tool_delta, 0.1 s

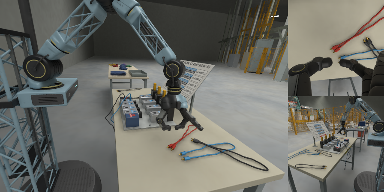R 157 346 545, 7 99 -10, 99 -6 12, 18, tips 0 -22 158, 30 123 159, 0 19 160, -30 123 159. Base. Camera 1309, 2 32 95, 100 -5 0

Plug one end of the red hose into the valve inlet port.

R500498499497496542499t500500500i500503498m500500500r500503498 B500500500
